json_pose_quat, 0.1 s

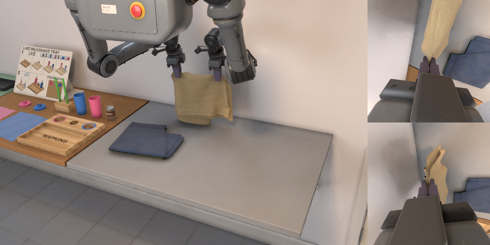R 528 -59 268, 31 3 -95, -95 -10 -31, 8. L 508 135 267, 31 3 -95, -95 -10 -31, 7. Base. Camera -982 -624 887, 79 39 -46, 42 -90 -4
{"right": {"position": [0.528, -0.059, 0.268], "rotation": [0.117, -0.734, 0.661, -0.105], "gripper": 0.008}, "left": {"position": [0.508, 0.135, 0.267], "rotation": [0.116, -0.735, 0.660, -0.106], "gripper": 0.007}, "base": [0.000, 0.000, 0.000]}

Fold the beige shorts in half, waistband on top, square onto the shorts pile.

{"right": {"position": [0.529, -0.060, 0.269], "rotation": [0.118, -0.733, 0.662, -0.105], "gripper": 0.005}, "left": {"position": [0.508, 0.134, 0.268], "rotation": [0.116, -0.734, 0.661, -0.106], "gripper": 0.006}, "base": [-0.014, 0.057, 0.014]}
